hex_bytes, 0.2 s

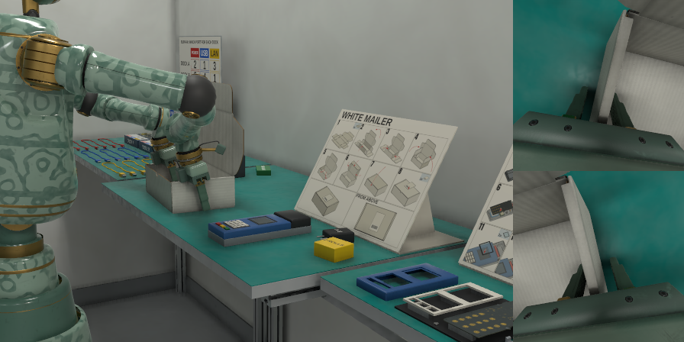R -145 431 1708, 22 97 10, 40 0 -92, 42. L -250 431 1956, 22 97 10, 40 0 -92, 39. Base. Camera 450, 0 20 98, 100 0 0

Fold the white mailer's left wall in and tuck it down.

7F880580080681080E59F80080080080380980864A800800800
